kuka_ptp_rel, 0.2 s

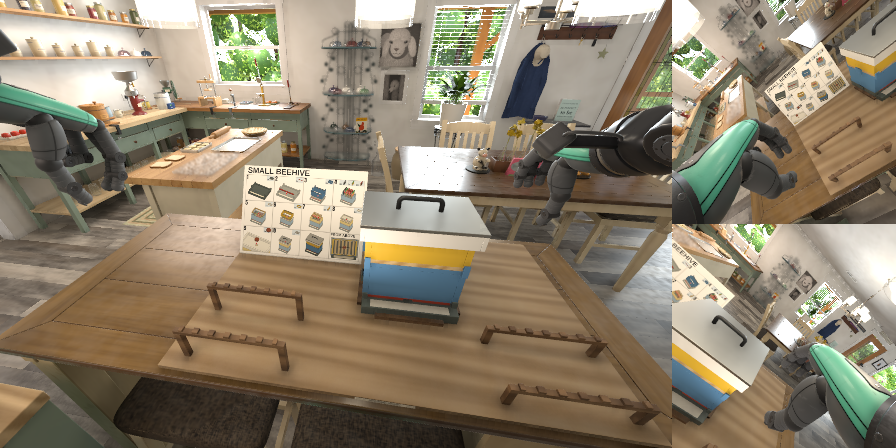R joints 72 63 -50 117 52 -77 41, 530 -241 1305, 32 -5 -95, 95 8 32, 70, tips 15 4 124, 21 89 126, 4 89 125, -13 89 122, -27 88 110. L joints 27 75 19 118 81 -104 23, 368 390 1350, 1 0 -100, -100 0 -1, 27, tips 15 -26 124, 23 -67 126, 6 -68 125, -10 -40 66, -21 -39 60. Torso joints 421. Base. Head 9 32. Camera 90 14 1503, 84 14 -53, 16 -99 0

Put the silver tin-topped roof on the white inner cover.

R: PTP_REL {A1 -0.19, A2 0.80, A3 0.36, A4 0.47, A5 0.52, A6 0.17, A7 -0.12}
L: PTP_REL {A1 0.03, A2 0.01, A3 0.05, A4 0.13, A5 0.05, A6 -0.07, A7 0.11}
L: GRIP(26.4)
